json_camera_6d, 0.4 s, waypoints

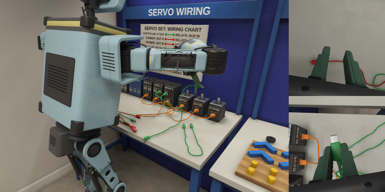R 291 -61 1047, 43 90 12, -41 30 -86, 15. L -333 -188 1516, 20 83 52, 67 27 -69, 25. Base. Camera 566, 2 -94 -34
{"right": {"position": [0.291, -0.061, 1.047], "rotation": [0.807, -0.320, -0.496, -0.407, 0.305, -0.861], "gripper": 0.015}, "left": {"position": [-0.333, -0.188, 1.516], "rotation": [0.714, -0.486, 0.504, 0.670, 0.266, -0.693], "gripper": 0.025}, "base": [0.000, 0.000, 0.000]}

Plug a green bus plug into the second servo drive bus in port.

{"right": {"position": [0.168, -0.089, 1.151], "rotation": [0.883, -0.460, -0.094, 0.076, 0.337, -0.938], "gripper": 0.000}, "left": {"position": [-0.334, -0.188, 1.517], "rotation": [0.714, -0.486, 0.504, 0.670, 0.265, -0.694], "gripper": 0.025}, "base": [0.000, 0.000, 0.000]}
